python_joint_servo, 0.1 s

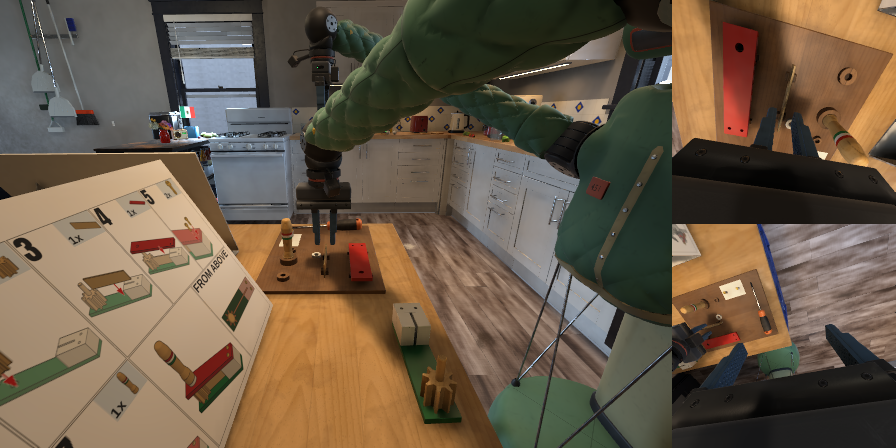R joints 125 43 -106 90 -65 98 -134, 802 -256 334, 0 0 -100, 0 -100 0, 110. L joints 117 28 -119 101 111 -71 156, 775 54 71, 0 0 -100, 100 5 0, 22. Torso joints 477. Camera 714 663 327, 6 -94 -34, -100 -6 -1
right.servo_j([2.183, 0.743, -1.849, 1.569, -1.136, 1.717, -2.346])
right.gripper.move(0.110)
left.servo_j([2.038, 0.487, -2.074, 1.758, 1.933, -1.245, 2.728])
left.gripper.move(0.022)
torso.move(0.477)

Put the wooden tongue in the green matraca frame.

left.servo_j([2.037, 0.490, -2.075, 1.760, 1.931, -1.245, 2.726])
